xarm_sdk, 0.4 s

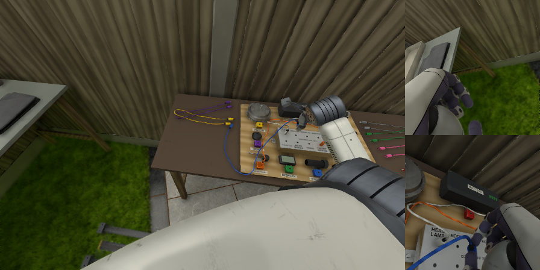R 340 -552 963, -3 -7 -100, 58 -81 4, 2, tips 17 35 107, 18 58 109, 7 45 63, -10 43 56, -22 42 50. L 391 469 1136, 0 0 -100, -100 1 0, 10, tips 17 -29 107, 18 -65 108, 6 -43 74, -10 -40 66, -21 -40 59. Base. Head -22 55. Camera 117 -27 1474, 53 -22 -82, -38 -93 0
right.set_servo_cartesian([339.8, -552.5, 962.8, 177.5, 3.8, 35.6])
right.set_gripper_position(15)
right.move_thumb(17.1, 34.9, 107.2)
right.move_index(18.2, 57.9, 108.7)
right.move_middle(6.7, 45.4, 62.8)
right.move_ring(-10.1, 43.2, 55.7)
right.move_little(-21.8, 41.7, 50.5)
left.set_servo_cartesian([390.5, 469.0, 1136.4, -179.8, 0.1, -90.4])
left.set_gripper_position(87)
left.move_thumb(17.4, -29.0, 106.6)
left.move_index(17.9, -64.7, 107.8)
left.move_middle(6.2, -43.1, 74.4)
left.move_ring(-9.7, -40.1, 65.9)
left.move_little(-21.5, -39.5, 59.4)
base.move(0.0, 0.0, 0.0)
head.move(-22.2, 54.9)

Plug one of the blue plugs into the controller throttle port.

right.set_servo_cartesian([336.2, -553.1, 956.6, 177.9, -13.8, 33.6])
right.set_gripper_position(0)
right.move_thumb(19.4, 51.0, 97.3)
right.move_index(21.7, 41.9, 98.7)
right.move_middle(6.7, 45.5, 62.8)
right.move_ring(-10.2, 43.5, 55.6)
right.move_little(-21.3, 41.7, 50.4)
left.set_servo_cartesian([390.3, 469.0, 1136.5, -179.8, 0.1, -90.4])
left.set_gripper_position(89)
left.move_thumb(17.2, -28.9, 106.6)
left.move_index(17.4, -64.5, 107.9)
left.move_middle(6.1, -43.2, 74.1)
left.move_ring(-9.6, -40.2, 66.3)
left.move_little(-21.3, -39.6, 59.5)
base.move(0.0, 0.1, 0.0)
